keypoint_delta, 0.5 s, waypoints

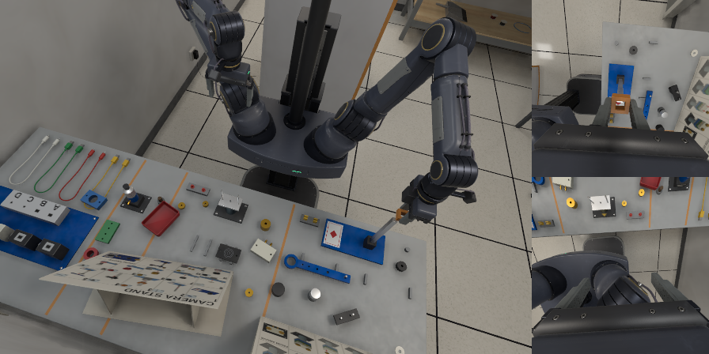R -64 648 691, 0 100 0, -97 0 26, 110. L 442 727 348, 0 100 0, -29 0 -96, 31. Base. Camera 1002, 6 85 53, 100 -7 0

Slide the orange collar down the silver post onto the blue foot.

R500500499500501500500500500 L491524502503501505500501496
